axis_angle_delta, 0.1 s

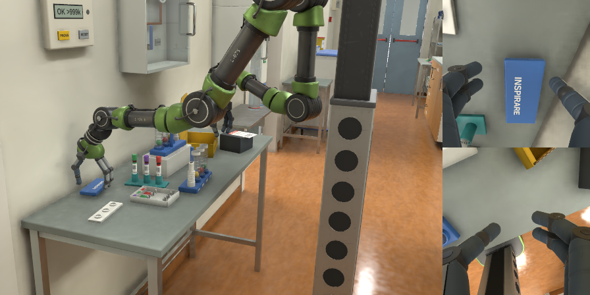R 396 -306 141, 3 -13 -99, -31 -94 11, 39, tips 0 -28 145, 12 27 146, -12 27 146. L 680 173 49, 0 -1 -100, 100 9 0, 84, tips 0 51 146, 12 -50 147, -12 -50 147. Base. Camera -166 1354 593, 31 -91 -28, -94 -33 3

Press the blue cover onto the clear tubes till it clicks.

right position: 0.0 0.0 0.0; gripper: 3.9; thumb: 0.0 0.1 0.0; index: 0.0 0.0 0.0; middle: 0.0 0.0 0.0
left position: 0.0 0.0 0.0; rotation: 0.52 -0.85 -0.09 0.1; gripper: 8.4; thumb: 0.0 0.0 0.0; index: 0.0 -0.1 0.0; middle: 0.0 -0.1 0.0
base: 0.0 0.0 0.0
